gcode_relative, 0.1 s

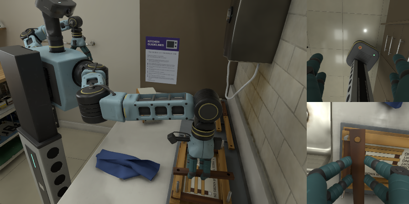R 30 -728 116, 0 0 -100, 84 54 0, 15, tips 18 -15 129, 19 16 130, -19 17 130, -19 -15 130. L 322 260 222, 0 0 -100, 48 -88 0, 112, tips 19 66 131, 19 -66 131, -19 -66 131, -19 66 131. Base. Camera -402 -896 563, 71 55 -45, 62 -79 2

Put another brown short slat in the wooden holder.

T1 G91 G1 X-5.0 Y-2.6 Z-2.4 A-0.1 B-0.2 C-1.4 S0.3
